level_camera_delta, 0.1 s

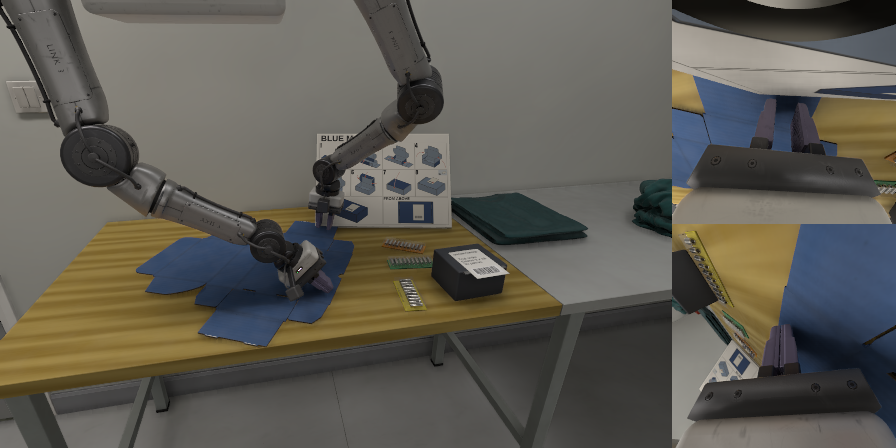R -27 462 723, 68 71 17, -70 70 -13, 0. L -38 449 1040, -10 99 9, 97 12 -22, 22. Base. Camera 480, 0 40 92, 100 1 0

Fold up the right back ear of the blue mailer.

R499503499500500501505 L504499499503502502535 B500500500
